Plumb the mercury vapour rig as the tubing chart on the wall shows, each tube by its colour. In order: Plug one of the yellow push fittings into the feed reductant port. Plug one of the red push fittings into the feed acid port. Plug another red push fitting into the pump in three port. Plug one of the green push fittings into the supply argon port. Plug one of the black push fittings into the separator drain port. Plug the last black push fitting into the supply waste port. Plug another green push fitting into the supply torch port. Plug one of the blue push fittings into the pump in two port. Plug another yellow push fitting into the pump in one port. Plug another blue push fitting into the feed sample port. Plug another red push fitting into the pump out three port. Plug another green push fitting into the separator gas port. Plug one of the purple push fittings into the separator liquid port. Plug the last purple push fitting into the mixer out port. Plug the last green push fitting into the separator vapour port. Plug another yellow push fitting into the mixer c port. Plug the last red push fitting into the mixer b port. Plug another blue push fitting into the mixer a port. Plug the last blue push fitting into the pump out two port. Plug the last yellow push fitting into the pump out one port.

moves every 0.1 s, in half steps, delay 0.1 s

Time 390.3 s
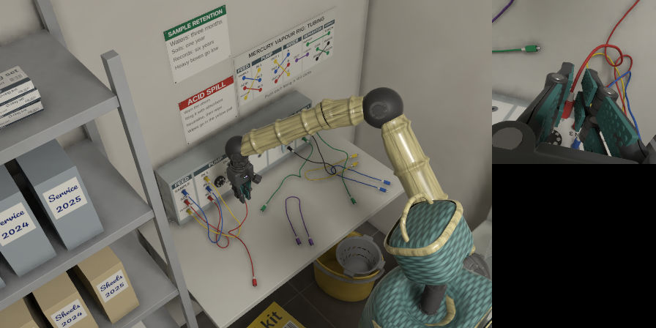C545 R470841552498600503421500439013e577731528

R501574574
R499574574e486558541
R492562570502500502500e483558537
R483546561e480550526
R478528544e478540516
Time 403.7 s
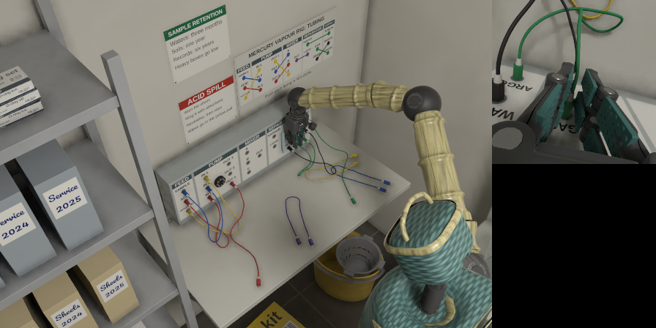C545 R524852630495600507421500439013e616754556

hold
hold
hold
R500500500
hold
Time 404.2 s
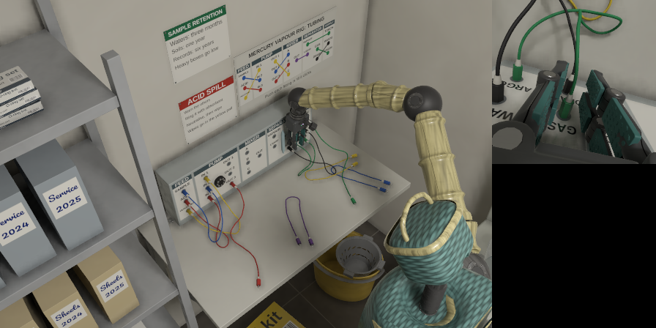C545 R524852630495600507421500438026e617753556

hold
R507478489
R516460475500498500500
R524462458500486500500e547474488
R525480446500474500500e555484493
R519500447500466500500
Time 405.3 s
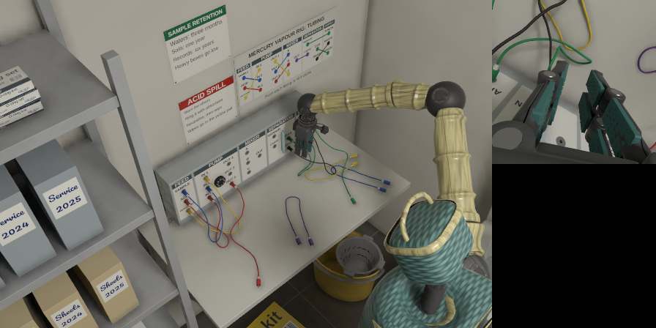C545 R531848612493600505450500414026e633748554

R508512457500462500500e532512505
R508512457500464500500e526512504
R504512456498464500500e522510504
R504512456498462500500e520510504
R506510458500462498500e518510504
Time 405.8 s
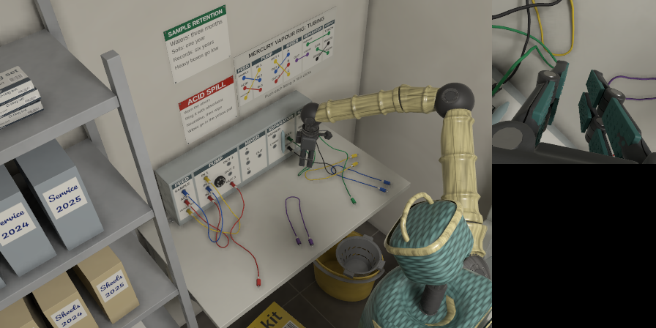C545 R533851601492600502482500402026e640751554

R506510458500462498500
R502512456500464500500
R500512456498464500500
R502510456498462500500
R502512458500462500500
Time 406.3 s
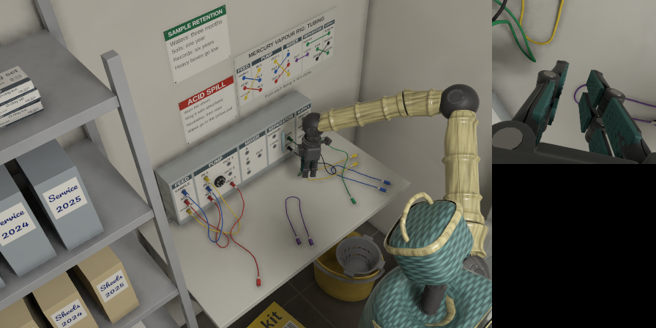C545 R533855589493600499517500402026e644753555

R500512456500462500500e507512507
R500510456500464498500e505512507
R500512458500464498500
R498512456500462500500
R496510455500462500500
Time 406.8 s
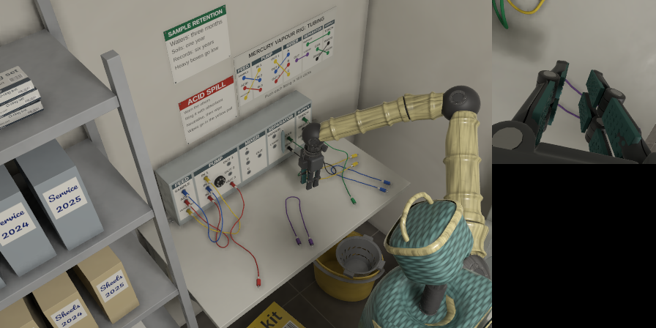C545 R533858578495600497550500414026e646756556

R498510454500462500500
R496512455500464500500
R496512453498464500500e497512508
R496512453498462500500e495512508
R496512453500462500500e493508505
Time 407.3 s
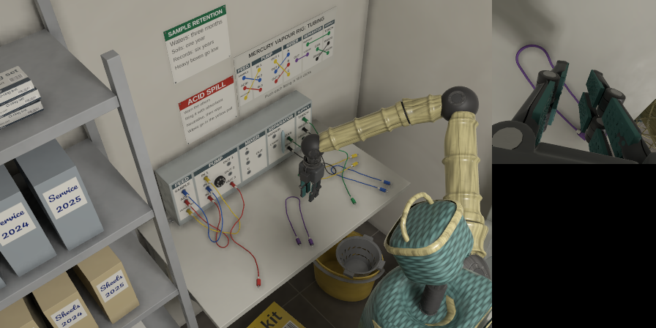C545 R532861566496600495577500436026e645757557

R494510453500464500500e490508505
R494510449500464500500
R494512451500462500500
R494512451500462500500
R494512449500462500500
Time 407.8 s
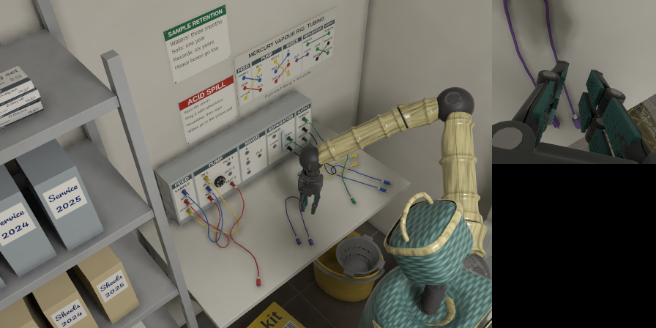C545 R531864553498600495594500467026e642758558

R494512449500464500500
R495510447500464500500e480506504
R494512449500464500500e479508506
R494514451500466500500e478504504
R494512457500470500500e478502502
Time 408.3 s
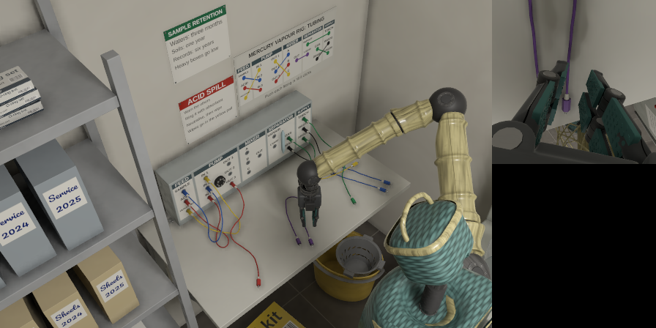C545 R529868540500600495600500501026e637759559

R497514468500478500500
R500516480500486500500
hold
R498504498
R498500498
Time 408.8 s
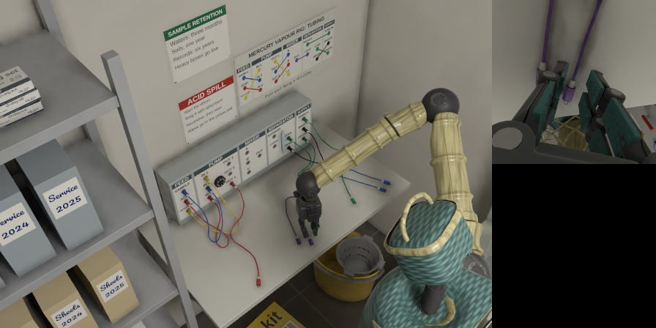C545 R528871532501600496598500519026e632759560

hold
R500502500
R502516502
R502530502
R500534502500498500500
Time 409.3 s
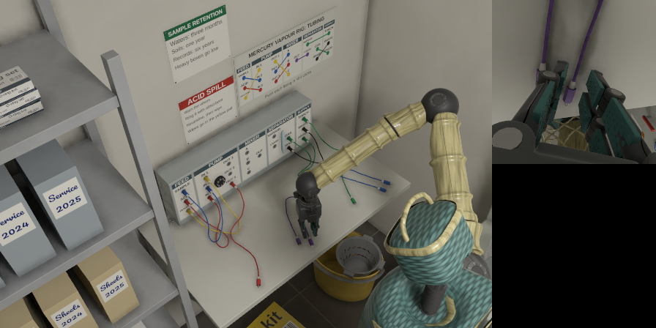C545 R528873532501600495598500519026e631760560

R500528500
R500516498
hold
hold
R500498500500500500475
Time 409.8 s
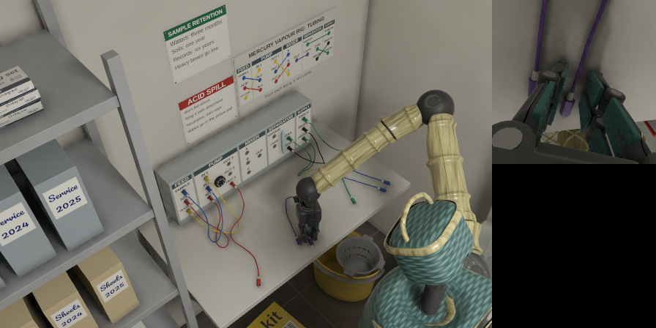C545 R529879533501600495598500519026e629762561

hold
hold
hold
hold
hold
R500474500500502500500e514496499
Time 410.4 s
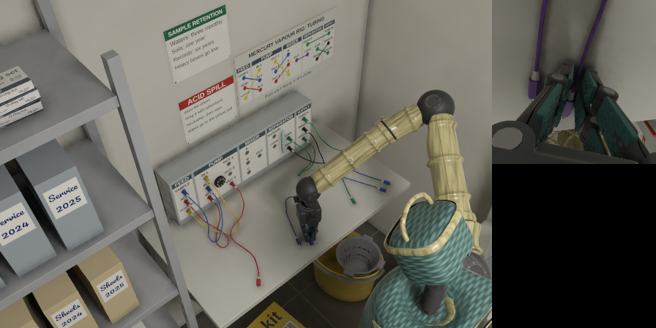C545 R529879533501600495598500519014e629762561

R499448506500506500500e527486494
R498430518500516500500e533476487
R499426530500528500500e538474483
R500430540500534500500e536474483
R500436544498536500500e529476485
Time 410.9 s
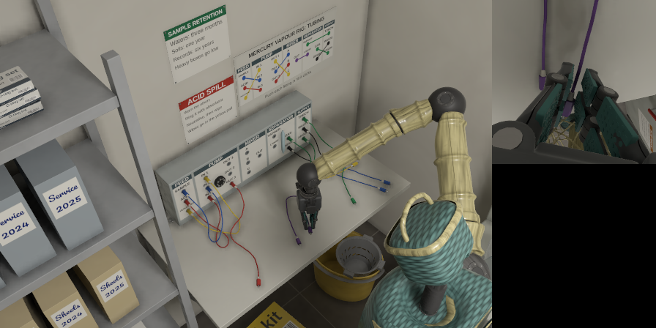C545 R529863538500600495600501504014e636758559

R500444544500538498500e525482488
R498446542500538498500
R498450542500538500500
R500456540500538500500
R500462542502538498500
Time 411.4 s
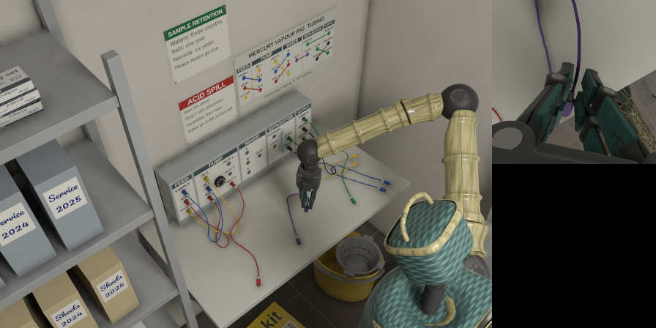C545 R529849549498600494595500469014e643753555

R498468540500538498500
R497474538500538500500e507490493
R497478538500538500500e505492494
R499484538502538500500e503492494
R497490538502538500500
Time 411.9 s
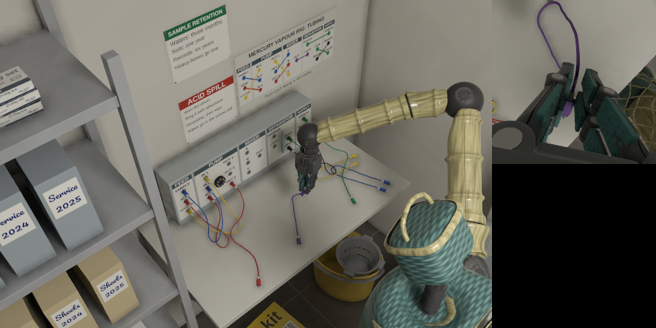C545 R529841560496600495578500438014e645749552

R497494536500538500500
R497496536500538500500
R497500536500538500500
R495500536502538500500
R495500534502538500500e490494497
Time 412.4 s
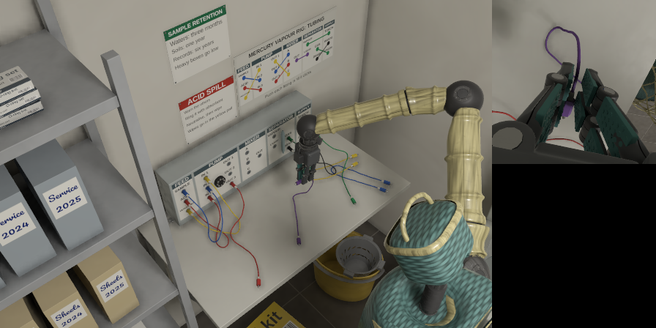C545 R528840569495600496555500416014e644747551

R493498534500538500500e490496499
R493498534500538500500e486492497
R493500536502540500500e484490495
R493500534502538500500
R491498531500538500500
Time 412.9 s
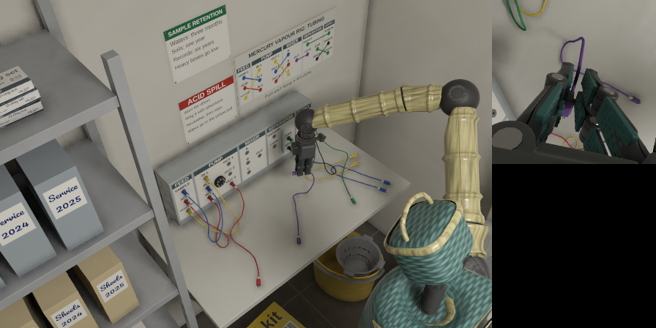C545 R527840580494600499518500402014e641745550

R491500533500538500500
R489502533502538500500
R489504533502538500500
R489506533500538500500e476496500
R489508533500538500500e476500502
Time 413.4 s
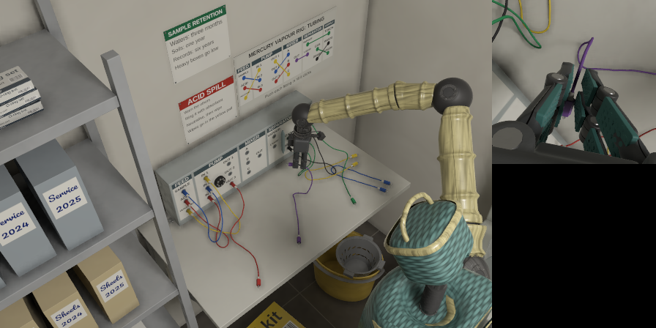C545 R525841588494600501486500401014e634742549

R487510535502538500500e472498500
R485510535502538500500
R485512533502538500500
R485514533502538500500
R485518535500538500500
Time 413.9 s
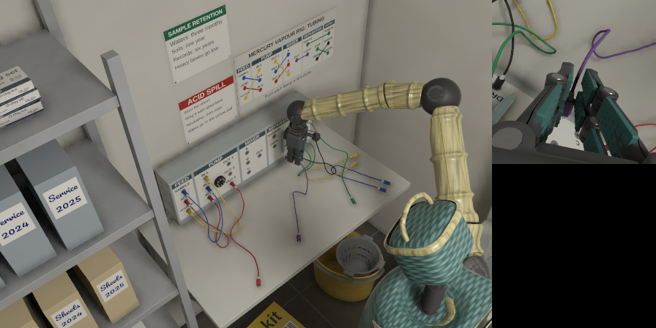C545 R521844599495600503449500414014e626741549

R485516537500538500500
R483518539502538500500
R474518542502532500500e457518508
R470520548502524500500
R470520544502514502500
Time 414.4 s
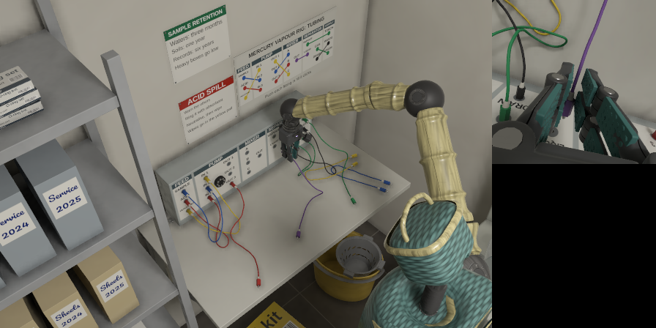C545 R516849610496600505424500435014e615743550

R477514530
R487504513
R496498502500500500500
hold
hold
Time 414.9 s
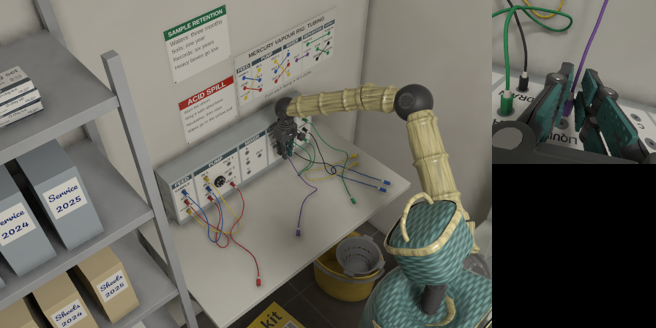C545 R512851615496600505421500439014e608748552

hold
hold
R493498505
R489500511
R487500513
R489498511502500502500
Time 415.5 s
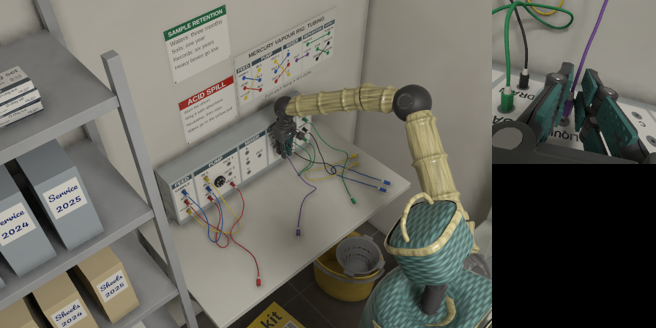C545 R511851616496600505421500439014e607749552

R491498507506500503500
R493498509508500505500
R491496511
R489496515
R489496515
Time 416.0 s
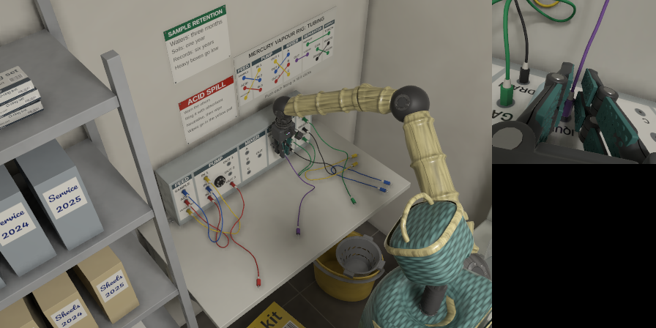C545 R510852618495600507421500438014e605750552

hold
R498498502
R502500498
R502500496
hold
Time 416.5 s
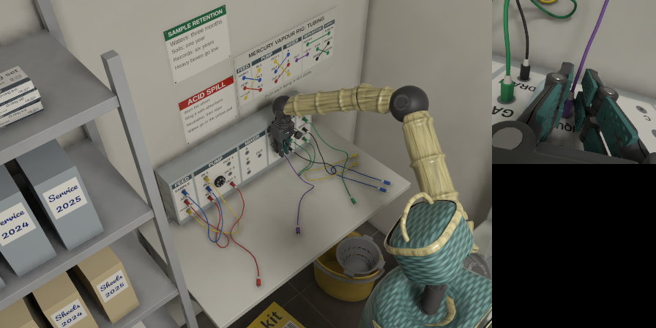C545 R509852619494600508421500439014e605749552

hold
hold
R500498496500498500512
hold
hold
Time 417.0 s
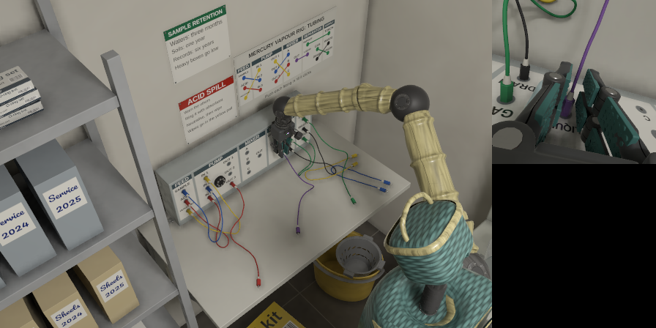C545 R509852619494599509421500438025e605749552

hold
hold
hold
R509478489e518490498
R518460476500498500500
R526462460500486500500
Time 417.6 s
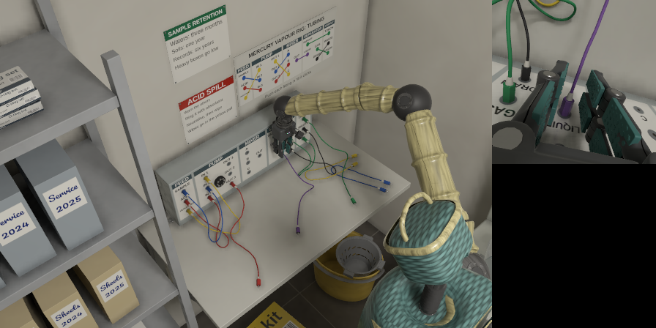C545 R510849617494599509421500438026e607748552

R524484452498472500500
R518502455498464500500
R515512461498462498500
R513514463498462498500
R511512463498460500500e533512511
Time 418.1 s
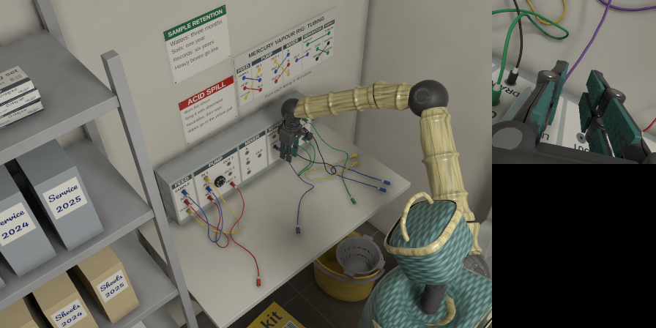C545 R516847606492600506442500419026e618744550

R511512463500460500500e533514513
R513514465500462500500e529514511
R509514467498462498500e523514508
R507512464498462498500e521514510
R507512464500462500500
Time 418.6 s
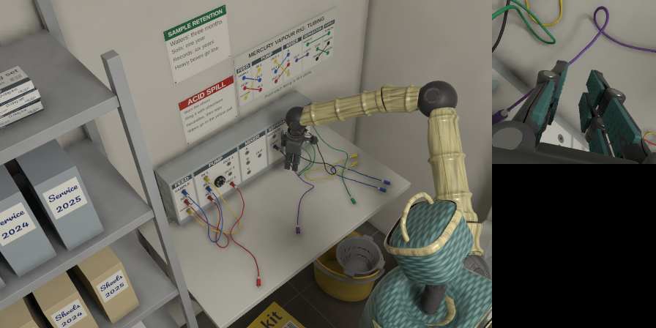C545 R518851597492600503474500403026e625747553

R509514465500462500500
R507512466498462500500
R505512466498462498500
R505514466500462498500
R505512464500462500500e515516509
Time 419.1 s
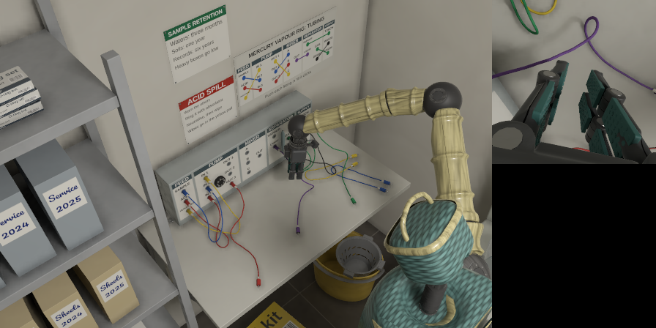C545 R520854589492600500506500400026e630749554

R505512464500462500500e515518509
R505514466500464500500e509514507
R501514466500462498500e505514507
R501512464500462498500
R501512464500462500500
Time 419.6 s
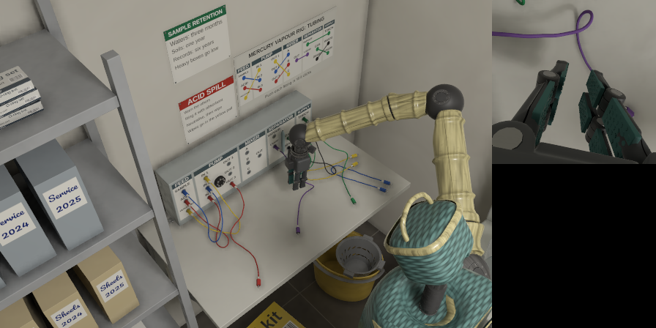C545 R521858579494600497544501410026e633753556

R501512464500462500500
R499514464500462500500
R499514462500462498500
R499512464500462498500
R497512462500462500500e497514508
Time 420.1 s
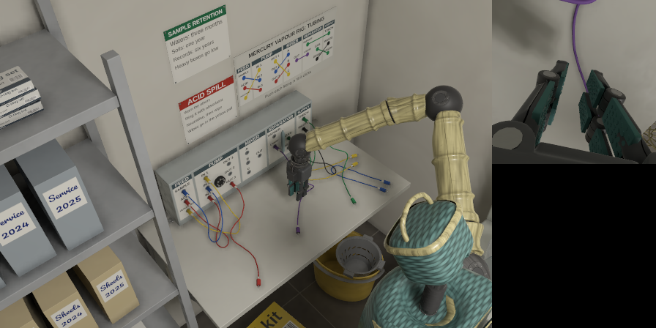C545 R521862569496600496573500432026e633755557

R497512462500462500500e499516510
R499514462500462500500
R498512460500462500500
R498514460500464500500
R496514457500462500500
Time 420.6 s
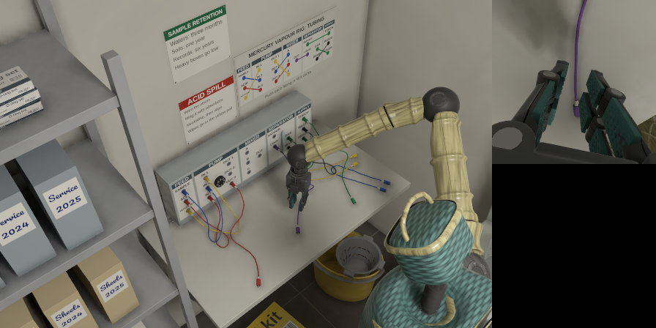C545 R521866558497600495592500462026e632758559

R496514457500462500500
R497512462500466500500e488510505
R497512466500470500500e490512505
R498516474500478500500e490510505
R499516484500486500500e490508503
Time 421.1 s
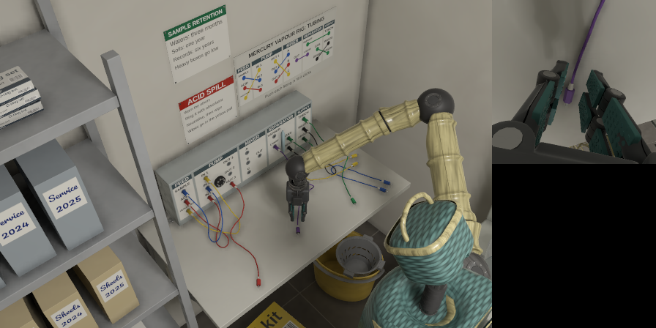C545 R520869548499600495600500492026e628760560

R499510492e496506504
R500504496500498500500
hold
hold
R500516500
R500532500
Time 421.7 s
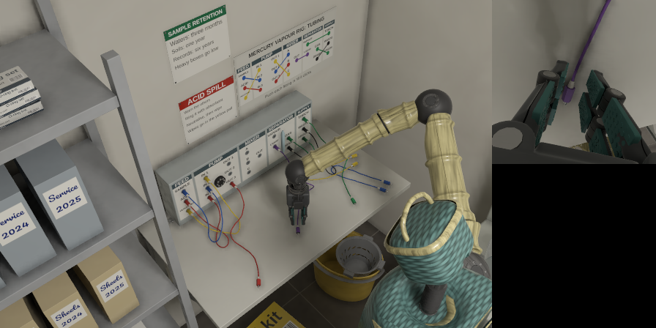C545 R520871547500600495600500497026e627761561

R500538500
R500528500
R500514500
hold
hold
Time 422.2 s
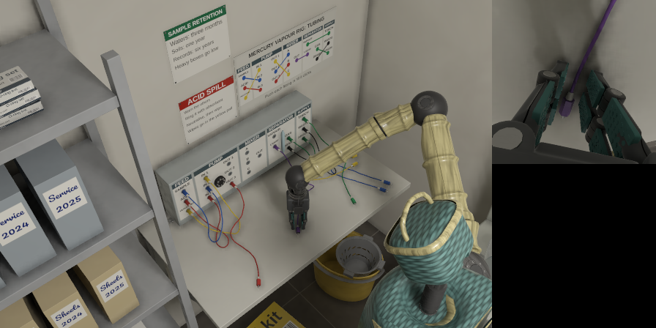C545 R520879547500600495600500497026e624763562

R500500498500500500474
hold
hold
hold
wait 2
R498472502500502500500
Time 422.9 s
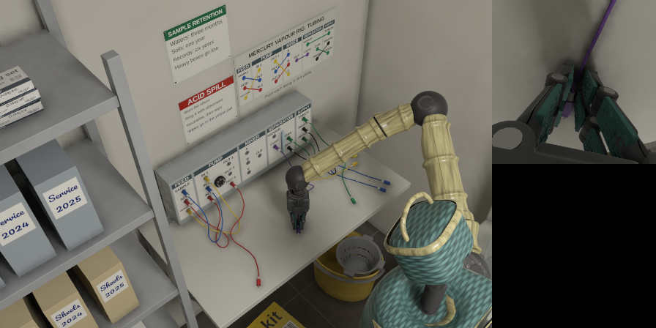C545 R520879547500600495600500497013e624763562

R497446506500506500500e519482492
R499434514500518500500e525478488
R498438524500530500500e521476488
R495446532500536500500e515476487
R495456532500538498500e511478489
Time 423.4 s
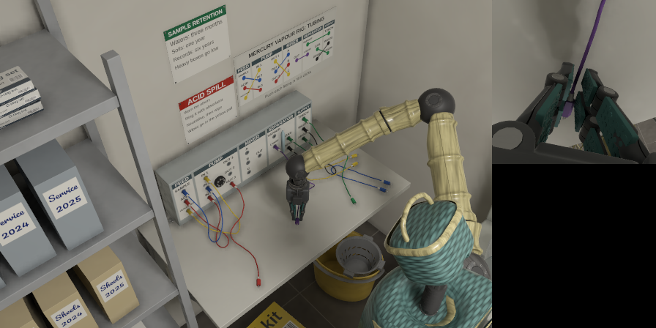C545 R519866550499600495599501484013e629759559

R497464530500538498500
R495466530500538500500
R495470530500538500500
R495472530500540500500
R494476528500538500500e501486492
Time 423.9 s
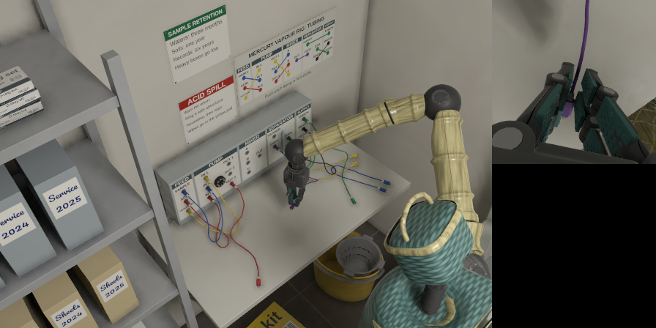C545 R519856559497600495587500450013e631753557

R494480528502538498500e497488494
R494488528502538498500
R494490528500540500500
R492492525500540500500
R492496525502538500500
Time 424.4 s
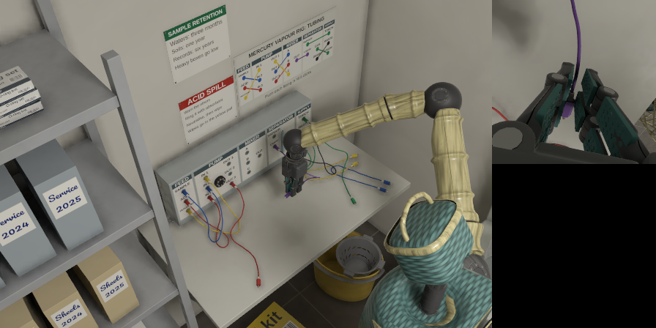C545 R517852567496600497563500422013e630750554

R492498525502538500500
R492500523500538500500e488494495
R492500523500538500500e486496497
R490500525500540500500
R488498525500540500500
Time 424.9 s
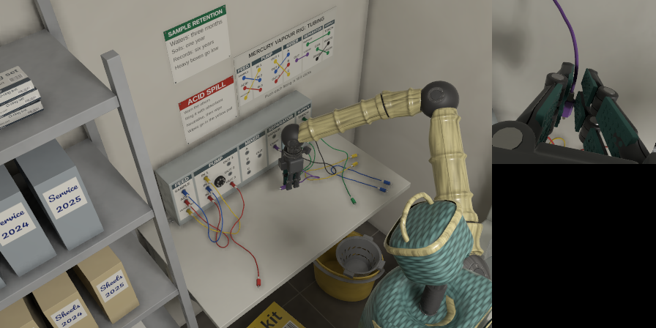C545 R515851573495600498532500405013e626747553

R488498523502538500500
R486498521502538500500
R486498523502538500500e478494494
R486498525500538500500e478496496
R486498525500538500500e474492494
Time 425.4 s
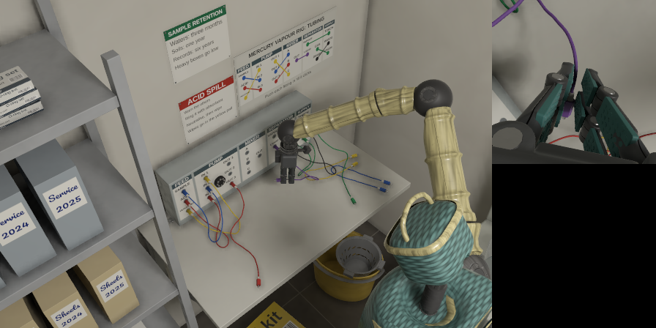C545 R512851580495600501495500400013e620744551

R484498525500540500500e473490492
R484498523502540500500e471492489
R482496523502538500500
R482496524500538500500
R482496526500538500500
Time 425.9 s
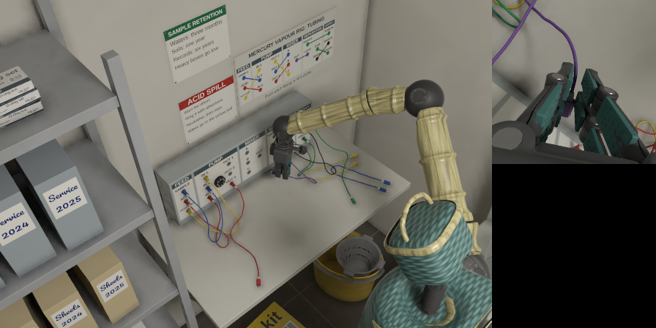C545 R508851587495600502460500408013e613742548

R482496526502538500500
R482494524502538500500
R480494526500538500500
R471500534500534500500e462512501
R466506543500528500500
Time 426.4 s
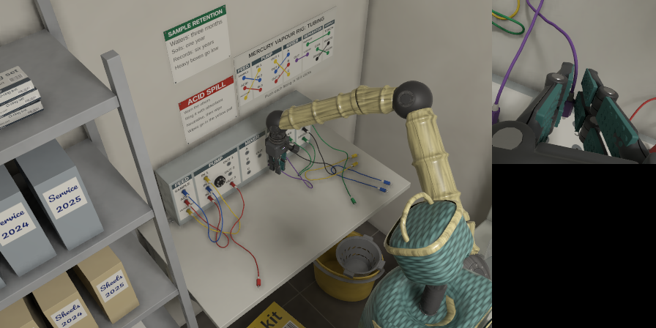C545 R503849594496600504430500428013e603741546

R468512541502516500500
R475510530
R487504515
R496500504
hold
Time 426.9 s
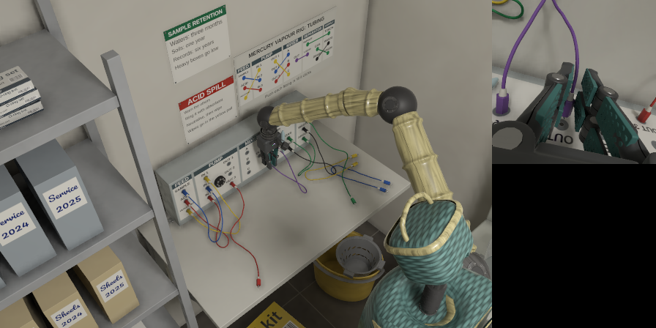C545 R496851603497600505421500438013e594746547

hold
R493500505
R487500513500500502500
R487500515502500504500
R489498513506500505500
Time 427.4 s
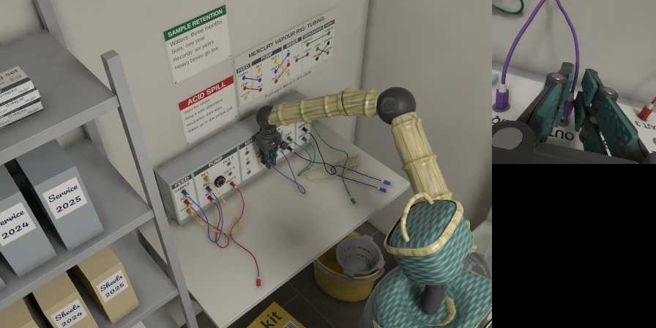C545 R495852604496600505421500438013e593747548

R489496513506500505500
R487496515
R487496515
hold
R498498502504500502500
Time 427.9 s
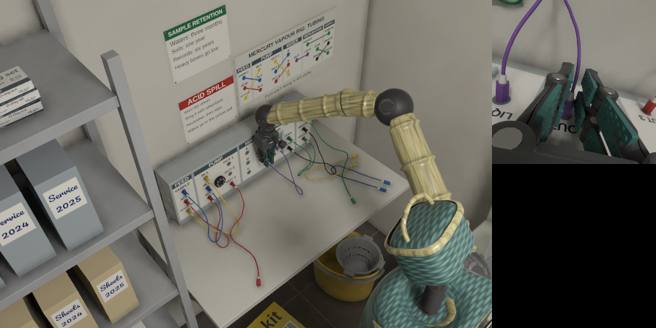C545 R493852607495600506421500439014e592748548

R502500496
R503500494
hold
hold
R501498494498500500512
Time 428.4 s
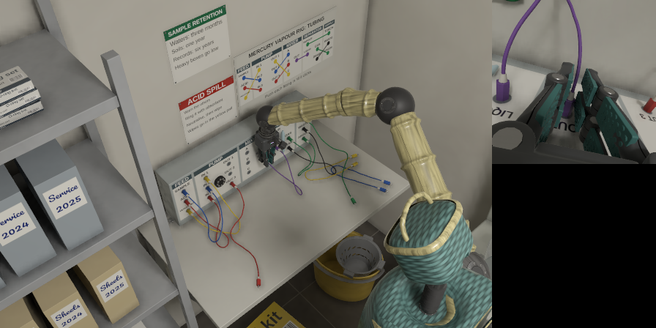C545 R493852607493599508421500439013e593746547

hold
hold
hold
hold
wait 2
R509478489e516488497
